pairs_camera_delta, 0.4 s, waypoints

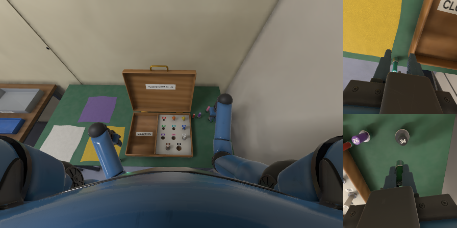R 288 36 866, 0 49 87, 100 0 0, 14. L -336 186 765, 0 50 87, 100 0 -1, 35. Base. Head 0 60. Camera 874, 0 -50 -87

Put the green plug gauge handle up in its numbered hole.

R: position x=-69 y=-7 z=-28 rotation rx=-0.2 ry=+0.0 rz=+0.0 grip=-14 | L: position x=+0 y=+0 z=+0 | base forward=+0 left=+0 turn_left=+0.0
